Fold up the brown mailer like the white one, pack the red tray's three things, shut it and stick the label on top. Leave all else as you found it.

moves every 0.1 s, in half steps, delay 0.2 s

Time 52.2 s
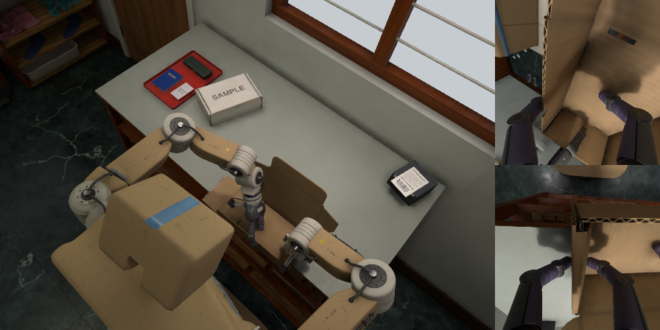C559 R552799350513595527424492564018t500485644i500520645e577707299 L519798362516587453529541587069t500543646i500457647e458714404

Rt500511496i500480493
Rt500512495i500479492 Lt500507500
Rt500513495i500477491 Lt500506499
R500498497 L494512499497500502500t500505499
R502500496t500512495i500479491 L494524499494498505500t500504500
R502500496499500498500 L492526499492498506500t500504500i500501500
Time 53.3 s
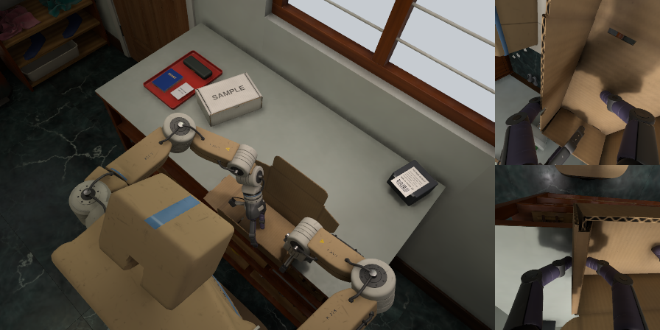C559 R553799350513595527424492564016t500486644i500519645e578707299 L520798363516587453529542586073t500543645i500454647e458714403

R500498497507500510500i500469484
R500498497509500508500t500519491i500470484 Li500507500
R499496498508500507500i500477488 Li500508500
Rt500512495i500485493
Rt500510496i500486494 Li500508500
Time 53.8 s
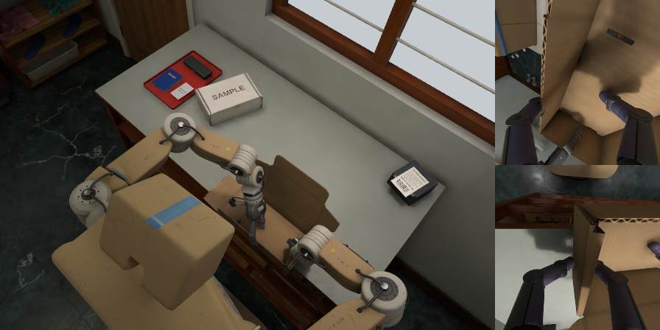C559 R553799349506594533425482564003t500490643i500510643e583709291 L520798363516587454528541587072t500543645i500454647e458714403

Rt500511496i500485493
Rt500515493i500479489 Lt500506502i500508500
Rt500517491i500476487 Li500508499
R496498501499500498500t500521488i500470482 L487514490t500490501i500501500
R496498501496500495500t500524486i500467479 L485502487t500489501i500499500
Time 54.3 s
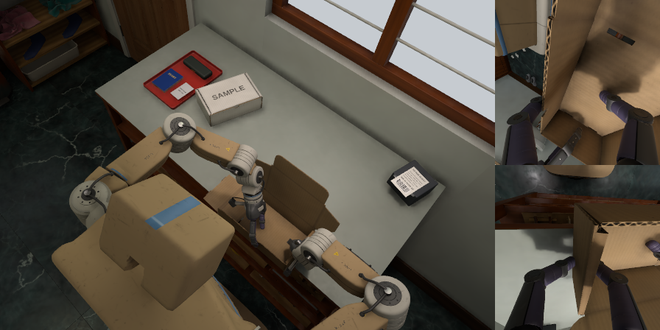C559 R553799349505594534425481564003t500490644i500511644e583709290 L520798363516587454528541587070t500543646i500457647e458714403

R496496501494500492500t500525485i500465477 L482474483t500489500
R497496500493500490500i500464476 L486434485t500488500
R496498498493500490500t500520489i500470482 L492418493498496491500t500487500
R498498497493500490500t500514493i500478489 L502428506503490475500t500487500
R499498498494500492500t500509496i500485494 L516444521507482460500t500494498i500512499
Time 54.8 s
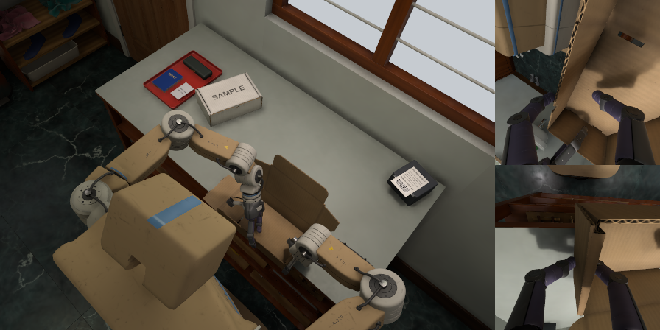C559 R553799350509595531424486564002t500491643i500511644e581708294 L518793361515586451527544586057t500530646i500456647e457712405

L532456536509476446500t500483492i500534493
Rt500510495 L542470538501472452500t500497500i500508500
L545480529483468468500i500509501
Rt500512495i500483493 L548488516466466485500i500507503e480546503
L552492506450464498500e499542496
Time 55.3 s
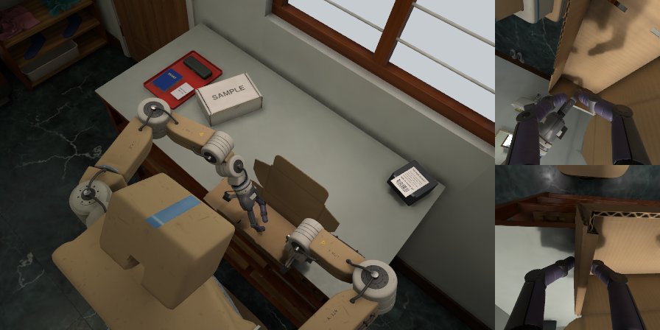C559 R553799349514595527424493565004t500490644i500511645e578707298 L526779368553575461524531592020t500512644i500475645e438714414

Rt500514493i500481491 L559494495445466504500t500493498i500510497e517548487
Rt500517491i500477488 L562496486442466506500t500481491i500526487e525556481
Rt500520489i500472485 L563496480444468505500t500502500i500501500
Rt500515492i500480490 L561496471446470506500t500509503
Ri500479490 L565494460455476504500
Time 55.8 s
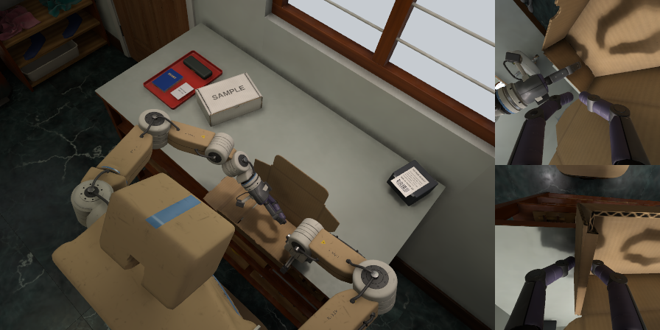C559 R553799349514595527424493565003t500491644i500511645e578707298 L541777367567555450497569572000t500505642i500493642e441727411

Rt500514493i500481491 L571492451467484503500
Rt500513494i500482492 L576492442473490501500i500499501
Rt500514493i500481491 L580492434476492501500
Rt500517491i500477488 L563500444483492501500
Rt500520489i500472485 L533514467490496500500
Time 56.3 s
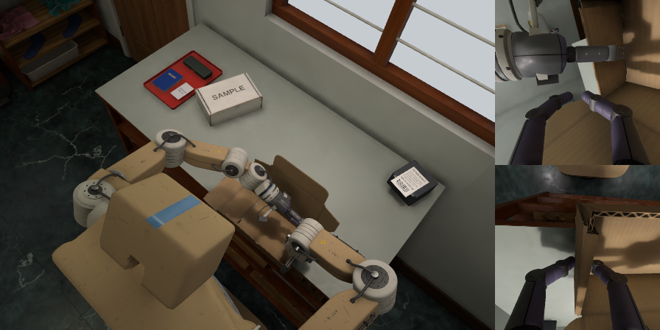C559 R553799349514595527424493565003t500491644i500511645e578707298 L560775356573540445485589543014t500515646i500485646e455736399

R497500500t500522487i500468481 L506522491
R497502500t500525484i500465477 L496520498
R497506500t500527482i500462474 L497516500
R497508500 L497514500
R497510500 L497516500
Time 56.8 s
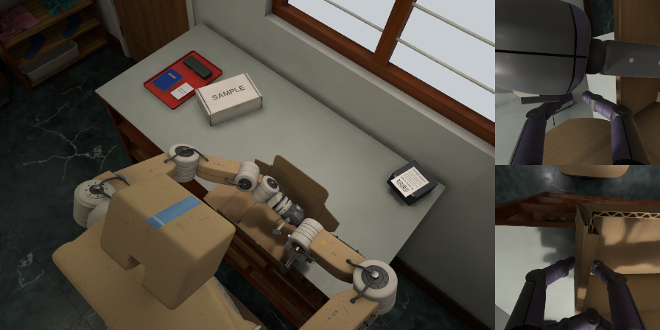C559 R553799349514595527424493565002t500492644i500511645e578708298 L567779350574536444483592537014t500515646i500485647e459740394

R497512500 L497520500t500502501
R497512500 L498524497t500505502
L498528497t500508502
Rt500526484i500461472 L499530496t500511503
Lt500514504
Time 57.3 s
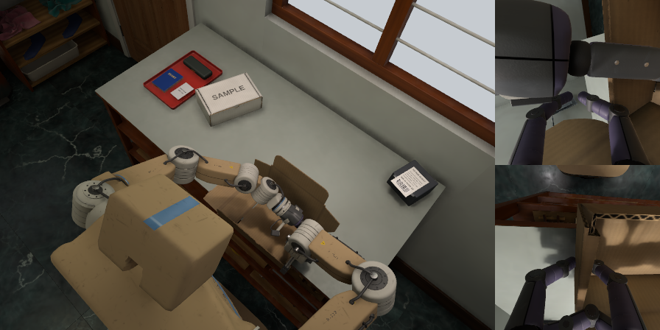C559 R554800349514595527424493565002t500492643i500511644e578708298 L567781351575537445483591538006t500507644i500485647e460740393

L498526497t500517504
Lt500519505
Lt500521505
Lt500522505
Lt500523504
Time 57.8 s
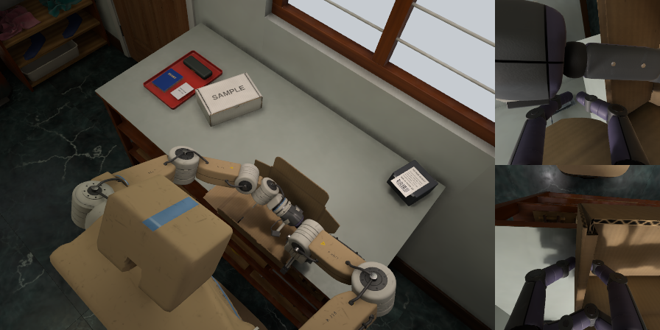C559 R554800349514595527424493565002t500492643i500511644e578708298 L567781351574538445483591539006t500507644i500485647e460740393

Lt500523504
R496508498 L498520497t500523503
R496502498 L496510498t500523503
R496500498 L497492500
L496470501
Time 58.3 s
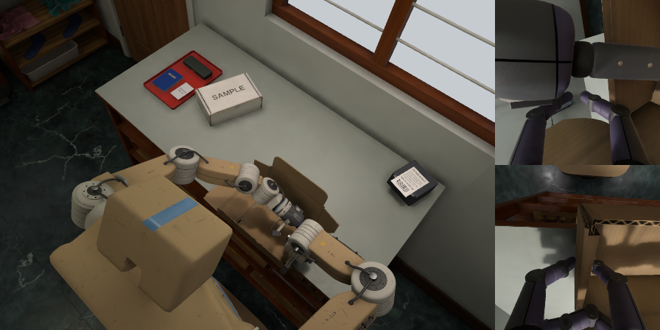C559 R554800349514595527424493565002t500492643i500511645e578708298 L567780350574538445482590539014t500515646i500485647e460739393

R496500498 L481464512502502496500t500512501e482482526
L456472528514506495500t500497500e464474542
L428492550522508496500t500485499e440476553
L405500567525508496500t500484498e419476559
L398502570534514499500t500489498e421460558
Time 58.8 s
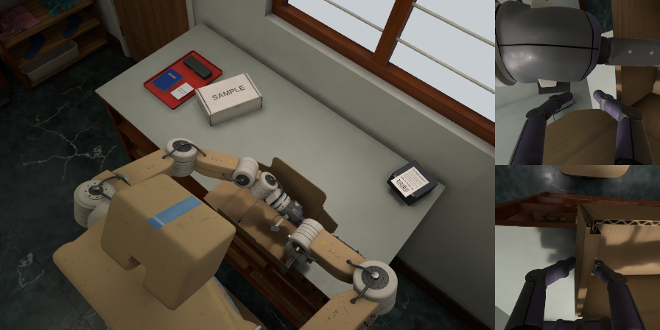C559 R554800349514595527424493564002t500492643i500511645e578708298 L562775355574541446484588544028t500530648i500485647e453735402

L405498557546522505500e447438546
L417496540554528509500e474422532
L426494531560530510500
L431496522561530511500
L432494517562532513500
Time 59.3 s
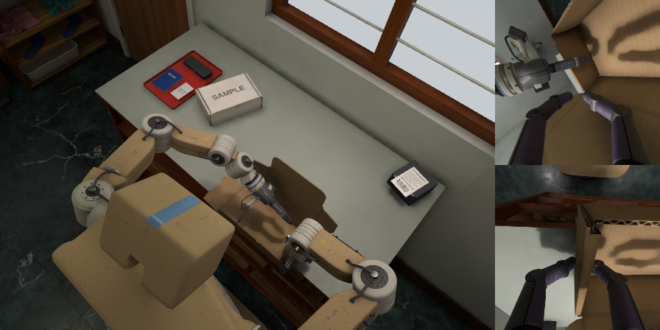C559 R553800349514595527424493565002t500492643i500511645e578708298 L538776369564561454492566575014t500516646i500485647e439720413

L449496509548524511500
L474496502526514505500
L492498499
hold
Rt500525485i500460471
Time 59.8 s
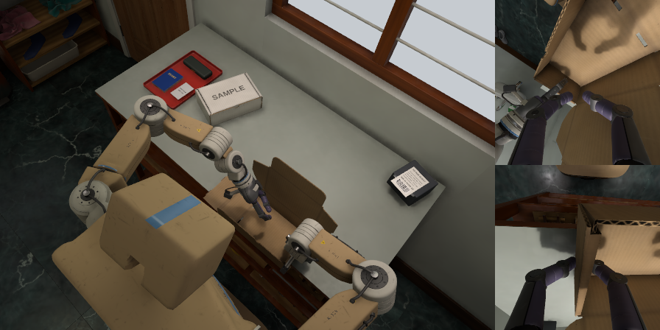C559 R553800349514595527424493565002t500492643i500511645e578708298 L526776373553579470506532594014t500516646i500485647e439709414

hold
hold
L501498494
hold
hold
hold
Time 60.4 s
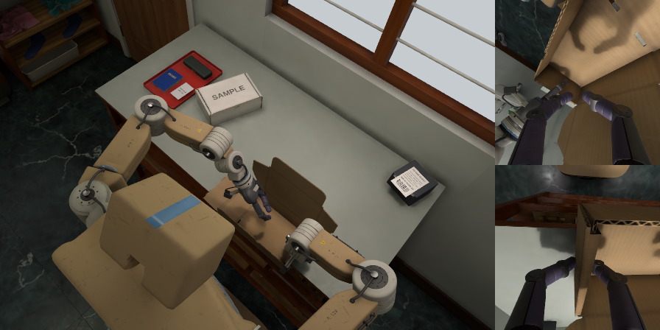C559 R553800349514595527424493565002t500492643i500511645e578708298 L526776372552580470506532594014t500516646i500485647e440708413

R497500500t500519490i500468480 L491498504504508499500t500506500i500494500
R496500501t500507497i500488495 L482498509510514500500t500517500i500482500
Rt500499500i500501500 L478496511512518499500t500521500i500478500
R496496501498500501500t500497500i500503500 L478496511513520498500
R498472501490502500500t500496500i500504500 L477496513513520498500
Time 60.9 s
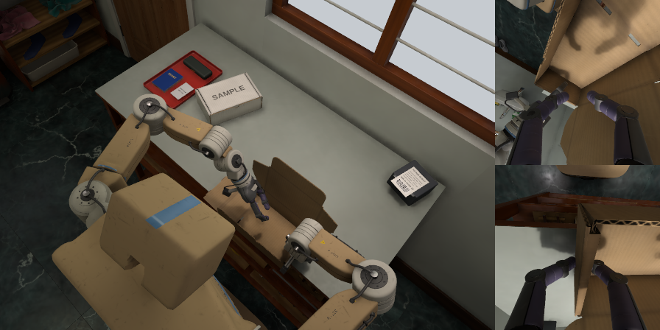C559 R553800350514595527424493565005t500491643i500512645e578708299 L524776374550581470514527595044t500531646i500471647e438707414

R500442503483502501500t500481502i500517501 L475498514513520498500
R500418500496498511500t500481502i500517501 L475498514512520499500t500501500
R499414498513490520500i500512501e540454440 L475498514512520499500
R492434503512466516500t500495501 L477496513513520500500
R480460513502442503500 L474498512514520499500
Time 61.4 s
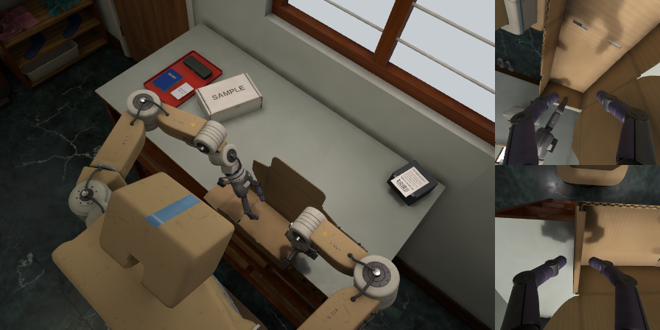C559 R553786350507597524423489563041t500471645i500529646e580699295 L518776378546583470531516594059t500538646i500462647e434705415

R471480522497430492500 L472498516513520498500
R471486525496428491500 L471498517512520499500
R471490525496428491500 L471500517512520499500
R473494523498428491500t500499500 L472502516511518502500
R474498522498430491500e470488530 L472504516511516502500e490488503
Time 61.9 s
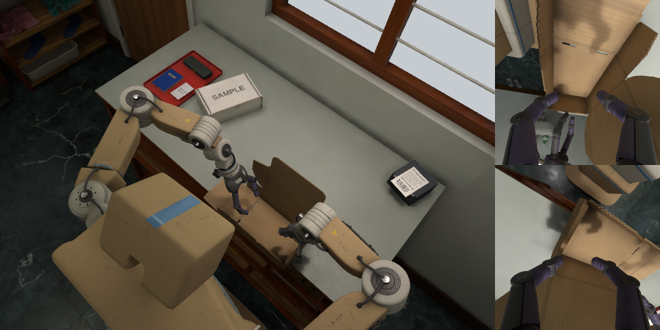C559 R547780356495597523401492511044t500470646i500530647e577694297 L511776383542586472548505588060t500538646i500462647e430702416

R474502525500428493500e467488533 L469508519510518500500e486490501
R471508527501430494500 L467512520510518500500
R471514527501428494500 L469514521510516500500
R477522523501428494500 L469516521510516503500
R483530518501434494500 L470518520510516503500
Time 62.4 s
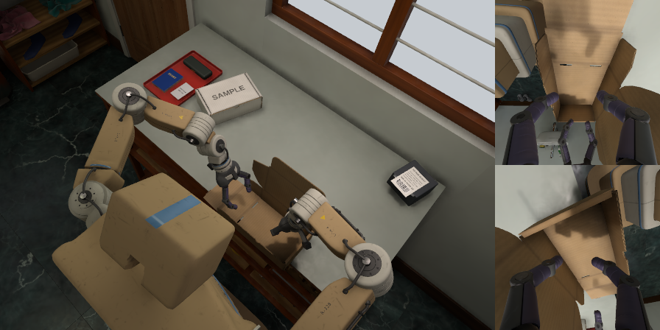C559 R539782363488598517413498450044t500469646i500530647e569692305 L503779388538589474560498580060t500538646i500462647e425700417

R490550507500456497500 L473516521507516502500
R497566500 L475516519504514502500
R501568494500496500500 L477518520501512502500
R500558497 L477520523500510500500
R500544497502500499500 L478520524500508500500
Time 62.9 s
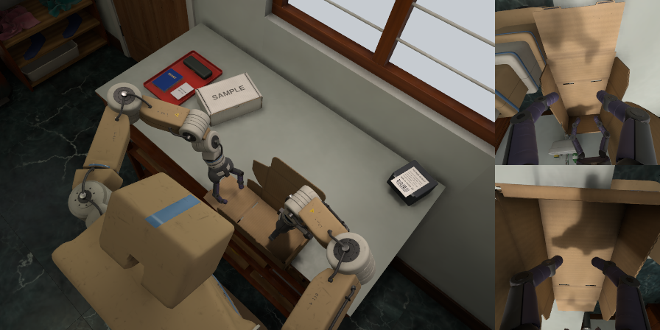C559 R537795365485598512434499425044t500469646i500530647e564700311 L496785394533591473570495571060t500538646i500462647e421702417

R498528497 L482520526498508501500
R499520496 L484520525500510503500
R502518496 L485520524500510503500
R502516496 L491512514
hold
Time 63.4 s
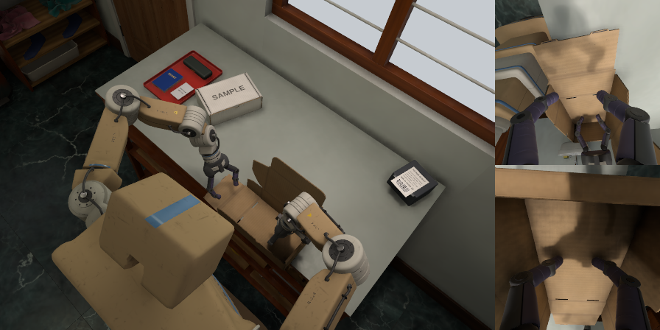C559 R537802365486598513434500425045t500469646i500531646e564706312 L491790401529591469576497564060t500538646i500462647e420704417

Rt500502500i500496500
Rt500506499i500490499 L502498499
Rt500511498i500484497 L505500504502504499500
Rt500513497i500479496 L525508536507522492500
Rt500511498i500485497 L546516568513542485500
Rt500495502i500512503 L554518564517552482500
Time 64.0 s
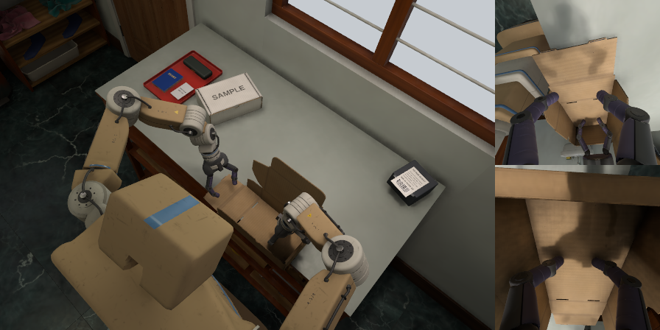C559 R537803366486598513434501425033t500473644i500522644e564706312 L491792403529591469578496562060t500538646i500462647e422705417

Rt500493503 L549514538517550482500
Rt500492503 L538508507513534488500
Rt500492503i500513503 L518502494506514495500
Ri500512503 L505498494
Rt500493502i500513503
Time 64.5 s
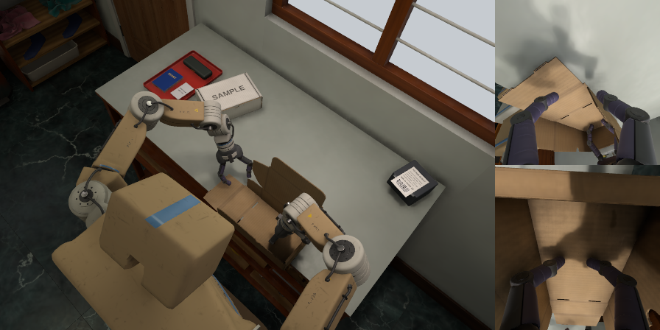C559 R537803366487598514434502425035t500472645i500523644e564706312 L503796414529590468594480529060t500538646i500462647e436706415

R500498497500500500500t500492502i500513503 L500498497500500500500
Ri500514503
Ri500513503
Rt500503499
Rt500505499i500510502
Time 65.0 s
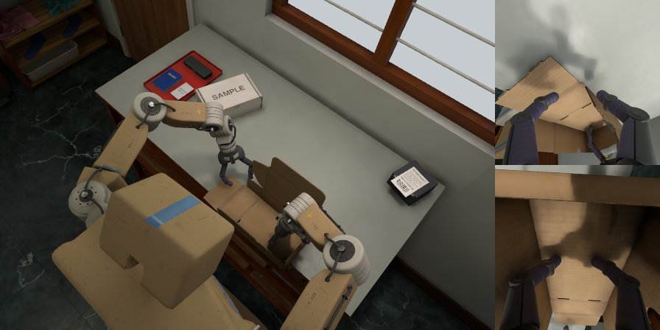C559 R538802366487598514434502425050t500464647i500530646e564705311 L503796414529590468594480528060t500538646i500462647e436706415

Ri500510502
R497508492498500501500 L506496485502502499500
R496518488497500502500 L517496469505506496500
R495520486 L506496455506506495500
Rt500501500i500510503 L481496449505506496500
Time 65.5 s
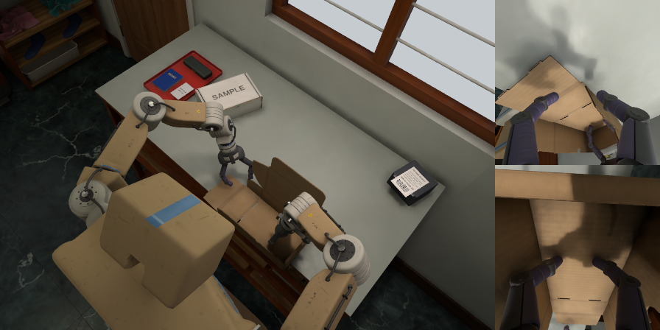C559 R537802366486598513434501425045t500468646i500531646e564706312 L504796412529590468594479527060t500538646i500462647e436706415

L470498447506504495500
L478498441506504495500
Rt500503500i500512503 L495498441508506494500
L508500441510508493500t500498500
Rt500504500 L522502450524516492500
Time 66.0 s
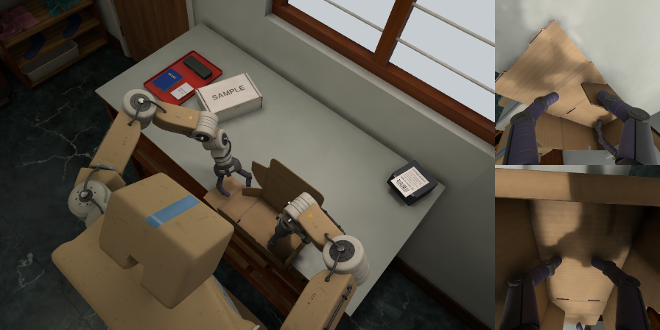C559 R537802366486598513434501425045t500467646i500529646e564706311 L500796400532591473594474521061t500540646i500462647e429706416

Ri500513504 L533504460542526493500
L539502473555532493500
Rt500505500 L541500484560532497500
L541498494562528498500
Ri500514504 L543496500560524500500e602480442
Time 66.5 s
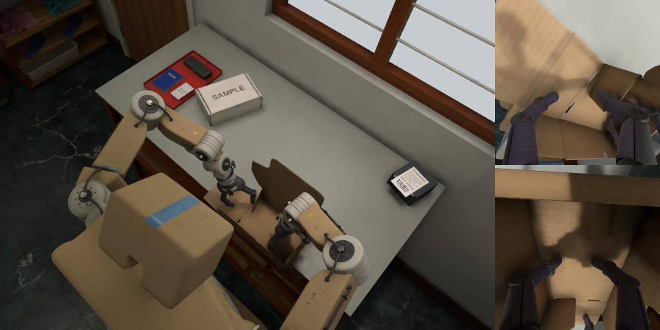C559 R537802366486598513434500425045t500467646i500529646e564706311 L508797391534594496594465493059t500537646i500462647e443703412

Rt500505500 L541496504558520501500t500502500
L539494508556516500500
Rt500505499 L529494508540510500500
Ri500515503 Lt500502500
hold
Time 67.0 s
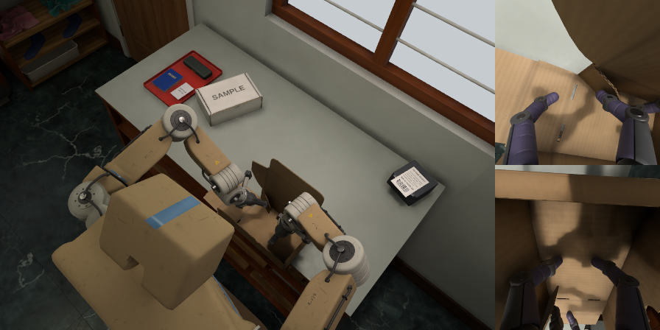C559 R537802366485598513434500425044t500469646i500529647e564706312 L518797392537586535589477460059t500537646i500462647e465701397

Rt500502500 Lt500502500
Rt500501500i500517503 L485500497483494501500
L467500490457488500500
Rt500500501i500518503 L459500489442482499500
Rt500499501 L456498491439478499500
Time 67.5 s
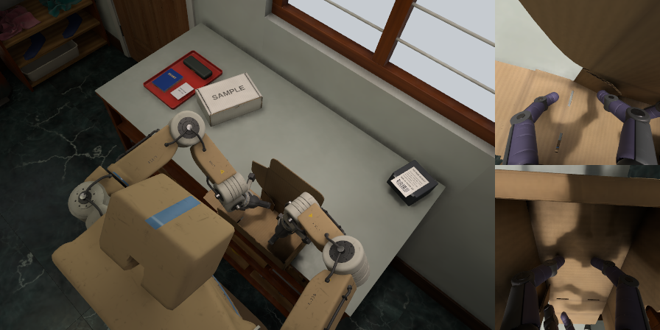C559 R537802365485598513434500425040t500472646i500529646e564706312 L517797392536587532590476463061t500539646i500462647e460700402

Ri500518503 L459496496440474500500
Rt500498501i500519503 L461494502438472502500
R497520490t500497501 L461494515440470503500t500499500
Rt500497500 L457490530442468506500
Rt500496500 L430492533460480507500e417506516
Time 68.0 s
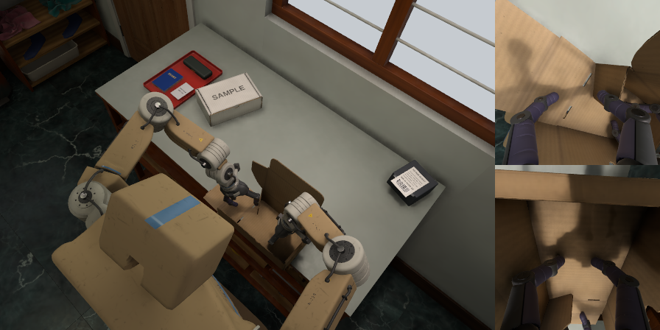C559 R537802366485598513434500425040t500472646i500529646e564706311 L506797391534594491594466499061t500539646i500462647e436705415

Ri500520503 L395494527485496507500e405490517
Rt500495501 L382496504502510503500
Ri500521502 L390498478508514501500
Rt500495501 L409502453513514498500
Ri500522502 L423508435517512492500
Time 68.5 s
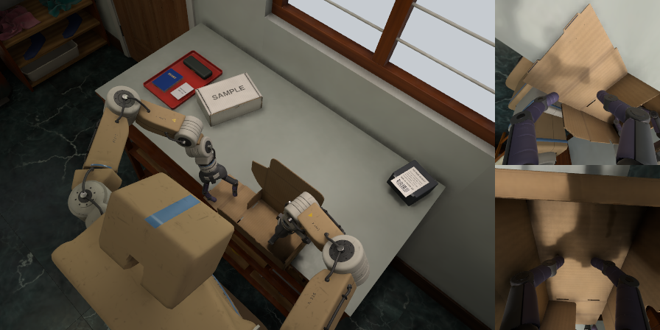C559 R537802365485598512434500425041t500471645i500528646e564706312 L484796396531592475595471513060t500539646i500462647e412704418

Rt500494502i500522503 L457522430523510485500
Ri500523503 L495536434529504475500
L526530458521498479500
Rt500493502i500523503 L539514488508492487500e526520505
Ri500524503 L548500514494486495500e531502501
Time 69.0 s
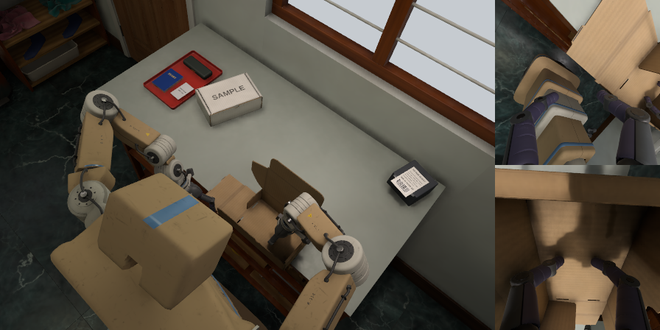C559 R537802365486598513434500425041t500471646i500529646e564706311 L472802381541590490591458500060t500539646i500462647e405713417

Rt500492502 L551496527484480499500e530490503
Ri500524503 L553490520475472507500e538488504
L558482506468466514500t500501500e558480504
Rt500491502i500525503 L558478486466464521500
L553478474470464523500t500502500
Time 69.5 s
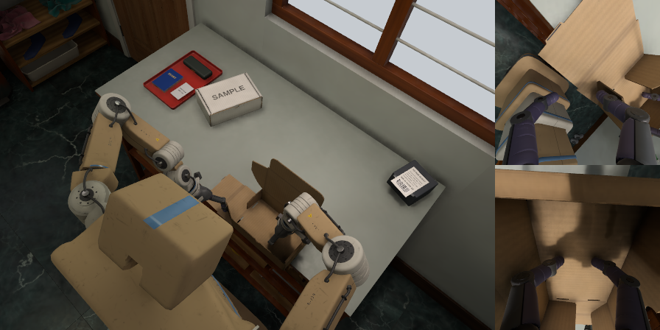C559 R537802365486598513434500425042t500471646i500529646e564706311 L485802385544589487589459520059t500537646i500462647e415711418

Rt500490502 L547478466474466522500
Rt500490501 L542478463479470521500t500503501
L537480457483472521500
Rt500491501i500525502 L535484451487476520500
L528488448491480517500t500501500
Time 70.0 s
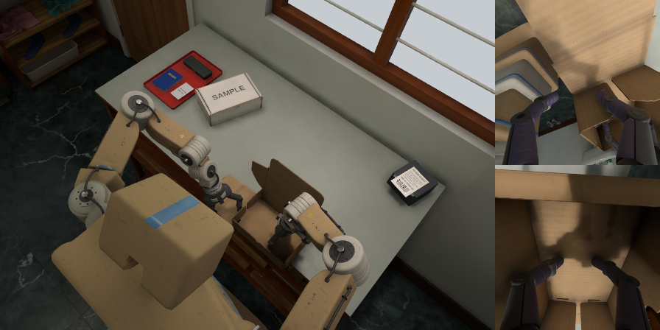C559 R537802366486598513434500425045t500468646i500530646e564706312 L497797377531592476583485553060t500539646i500462647e433707415

Ri500526502 L520490450491482514500
Rt500494501 L510492450492484513500t500500499
L503494455493486510500t500499499
Rt500495501 L499496468496492508500
L498498484t500498500
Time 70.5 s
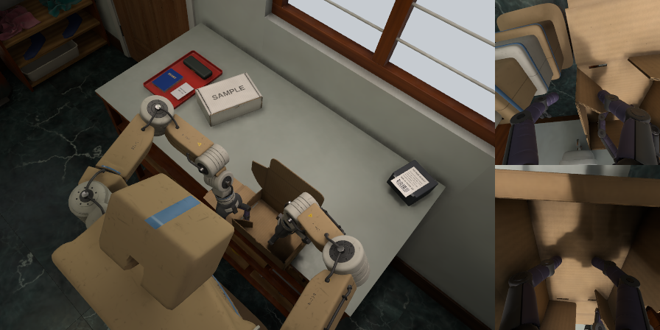C559 R537802366486598513434500425046t500467646i500530646e564706312 L502795365523594473574502568062t500541646i500462647e446707411

Rt500496501 Lt500498500
Ri500527502 L499498498
L499500518502506493500t500498500
Rt500496501 L496500548506516488500
Rt500497501 L484502565508522484500e447494523
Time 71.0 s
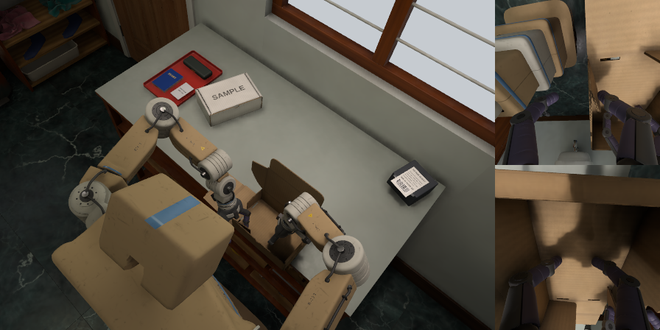C559 R537802366485598513434500425046t500467646i500530646e564706312 L502795363521594473572504569061t500539646i500462647e446707411

L470504566509524483500
Rt500497501 L456504558513532480500
Rt500497501 L446504548515540481500t500501500
L459500529513532488500t500501500
L480500510
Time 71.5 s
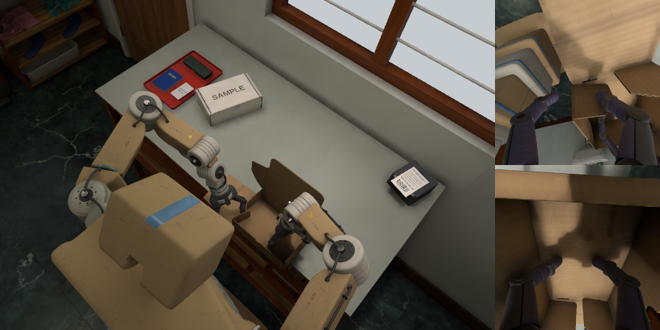C559 R537802366486598513434500425046t500468646i500531646e564706312 L495796378529592475585487550059t500538646i500462647e428706417

Rt500498500
hold
hold
hold
Rt500499501 L487492525486476498500t500509500i500490500
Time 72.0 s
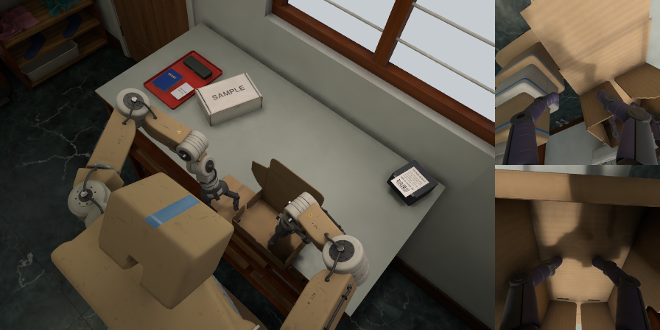C559 R537802366485598513434500425046t500468646i500531646e564706312 L491796381530592475589482541060t500539646i500462647e425706417

L473488551472452496500t500510500
L461490567464438495500
L460492566465440494500
L458494564470444490500
Rt500499500i500525502 L457496566479448483500
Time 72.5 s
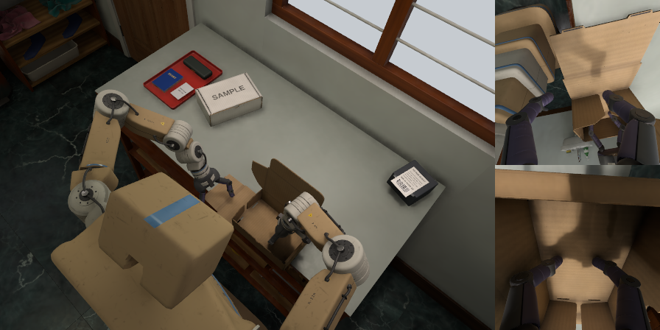C559 R537802366486598513434500425046t500468646i500531646e564706312 L485795393544585469567492574079t500548646i500453647e405710417

L447498573500460467500
L441500575522470453500
L447502563533476447500
Rt500500501i500525503 L458506547534478449500
L475526527523484467500
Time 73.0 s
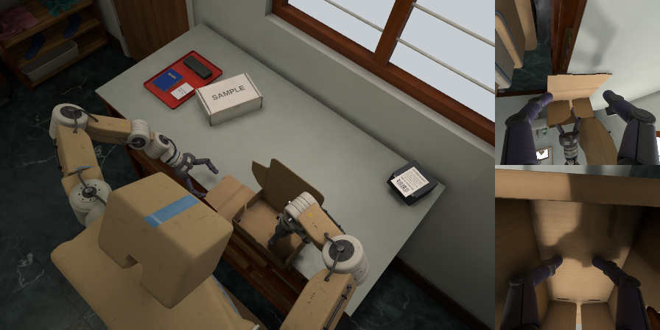C559 R537802366486598513434500425046t500468646i500531646e564706311 L473794412575566490535474590080t500549646i500453647e376716406

L492546509
L505552496502498496500
L507544490e533526517
L520524477499500498500
Rt500500499i500524502 L533500470493500498500
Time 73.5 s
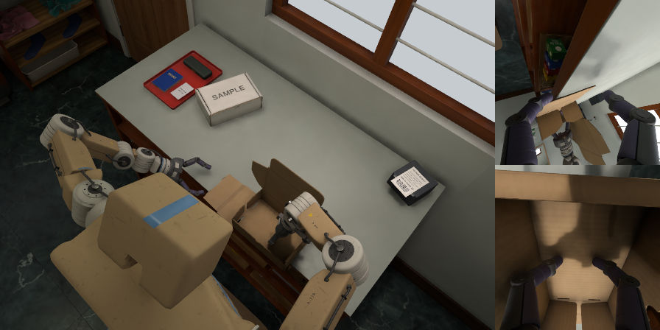C559 R537802366485598513434500425046t500469647i500531647e564706311 L470804415584554502523461589080t500549646i500453647e376722405

L527466477478502494500
L517438489467502493500
L516426495465500497500
L524428492468496504500
L533434485469494509500
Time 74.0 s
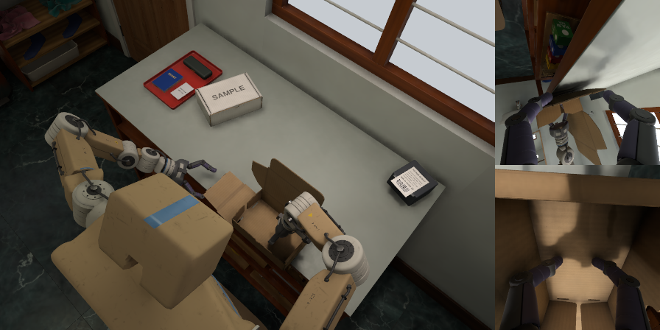C559 R537802366485598512434500425045t500469646i500530646e564706312 L476796411586550491522478595080t500549646i500452647e377720406

L540444480468492511500
L547452472460490513500
Ri500525502 L552460466450486513500
Rt500501501 L557474462446486511500
L557486459446488508500e554508524
